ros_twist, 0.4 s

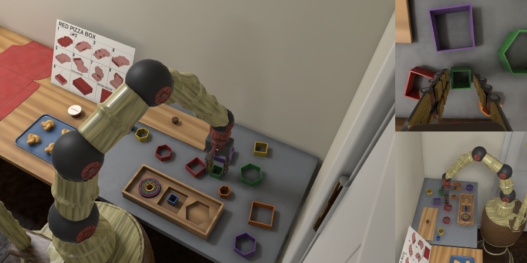R 505 -253 43, -1 0 -100, -10 -100 0, 47. Base. Camera -272 -452 1253, 59 21 -78, 34 -94 0

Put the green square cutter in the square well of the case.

twist: {linear: {x: -0.001, y: -0.002, z: -0.005}, angular: {x: 0.00, y: 0.00, z: 0.00}}
gripper: {position: 0.034}
cmd_vel: {linear: {x: 0.000, y: 0.000}, angular: {z: 0.000}}
